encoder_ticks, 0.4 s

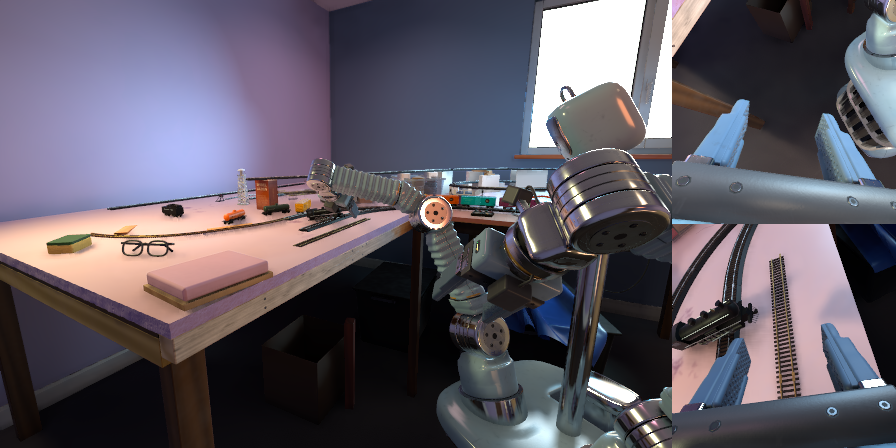R joints 3 7 -16 61 -76 115 -76, 274 -595 971, -59 -58 -56, -57 79 -21, 70. L joints -22 5 -3 76 24 92 72, 409 75 955, -4 -70 -71, -78 46 -41, 66. Torso joints 237. Camera 756 407 1162, -40 -89 -21, -91 41 -1
2086,2130,1866,2746,1185,3360,1186,70,1798,2109,2013,2912,2322,3098,2871,66,237

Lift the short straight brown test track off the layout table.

2130,2155,1843,2740,1228,3345,1146,48,1798,2109,2012,2911,2322,3098,2871,66,237
